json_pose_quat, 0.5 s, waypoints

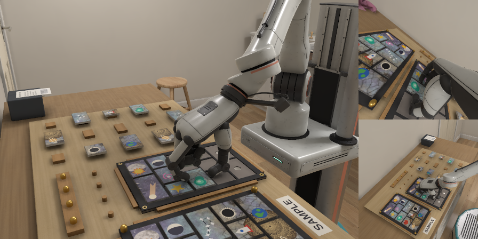R 588 268 24, 9 -1 -100, 100 -3 9, 28, tips 24 32 155, 23 101 156, 9 62 104, -14 58 89, -31 56 80. Base. Camera 910 820 442, -41 -82 -39, -89 45 0
{"arm": {"position": [0.588, 0.268, 0.024], "rotation": [0.035, 0.719, 0.694, 0.030], "gripper": 0.028, "thumb": [0.024, 0.032, 0.155], "index": [0.023, 0.101, 0.156], "middle": [0.009, 0.062, 0.104], "ring": [-0.014, 0.058, 0.089], "little": [-0.031, 0.056, 0.080]}, "base": [0.000, 0.000, 0.000]}

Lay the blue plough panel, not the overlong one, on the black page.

{"arm": {"position": [0.588, 0.267, 0.036], "gripper": 0.029, "thumb": [0.023, 0.031, 0.156], "index": [0.022, 0.102, 0.158], "middle": [0.009, 0.062, 0.105], "ring": [-0.014, 0.057, 0.094], "little": [-0.031, 0.056, 0.083]}}
